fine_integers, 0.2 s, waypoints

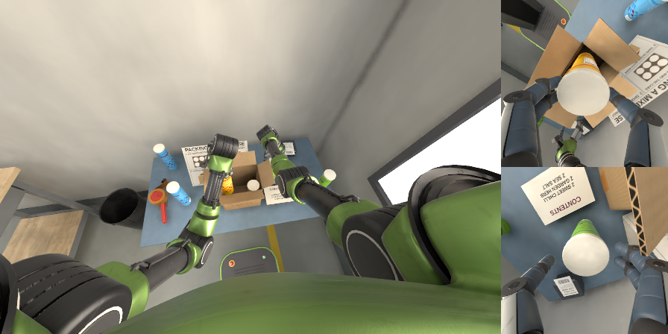R 632 -255 248, 0 -1 -100, 34 94 -1, 88, tips 0 -53 146, 12 52 147, -12 52 147. L 502 49 455, -3 0 -100, 86 52 -3, 59, tips 0 38 145, 12 -38 147, -12 -38 147. Base. Camera 102 -12 1113, 51 -9 -86, -17 -99 0
63236,-25550,24841,-5439,-30938,85,8796,0,-5313,14582,1151,5206,14667,-1151,5180,14674,50183,4934,45490,-15325,-27137,234,5913,0,3801,14504,1151,-3842,14663,-1151,-3803,14660,0,0,0

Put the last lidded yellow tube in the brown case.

63292,-25556,23517,-5434,-30969,65,8833,0,-5343,14579,1151,5248,14664,-1152,5222,14671,50437,4696,39028,-13487,-27726,12,4374,0,2346,14280,1151,-2450,14463,-1152,-2505,14462,8,8,1
